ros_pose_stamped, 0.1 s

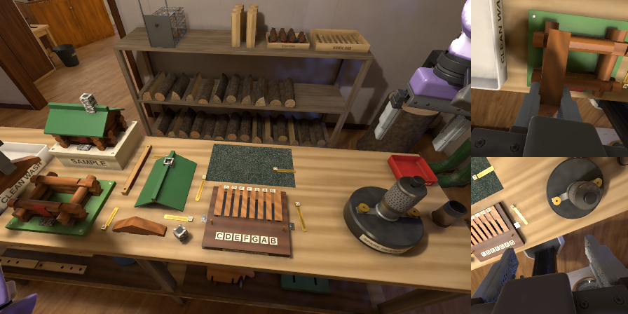R 482 -300 1209, 0 0 -100, -22 -97 0, 94. L 449 673 1043, -1 0 -100, -8 -100 0, 27. Base. Camera 131 8 1488, 68 7 -73, 10 -100 0
right_pose: {position: {x: 0.4815, y: -0.2997, z: 1.2086}, orientation: {x: -0.994, y: 0.112, z: 0.001, w: 0.001}}
right_gripper: {position: 0.0940}
left_pose: {position: {x: 0.4492, y: 0.6734, z: 1.0430}, orientation: {x: 0.999, y: -0.039, z: -0.004, w: 0.001}}
left_gripper: {position: 0.0272}
base: {forward: 0.0000, left: 0.0000, turn_left: 0.000}

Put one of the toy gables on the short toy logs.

right_pose: {position: {x: 0.4809, y: -0.3001, z: 1.2087}, orientation: {x: -0.994, y: 0.112, z: 0.001, w: 0.001}}
left_pose: {position: {x: 0.4647, y: 0.6699, z: 1.0225}, orientation: {x: 1.000, y: -0.014, z: 0.000, w: -0.003}}
left_gripper: {position: 0.0178}
base: {forward: 0.0000, left: 0.0000, turn_left: 0.001}
